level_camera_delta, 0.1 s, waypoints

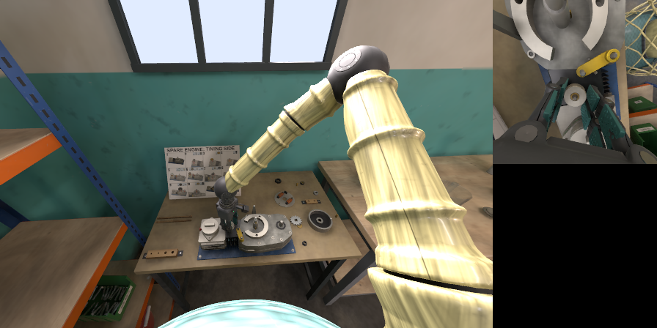R -74 664 418, 0 100 0, -44 0 -90, 35. Camera 1576, 0 61 79, 100 0 0

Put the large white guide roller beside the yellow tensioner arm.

R499502500501498500490
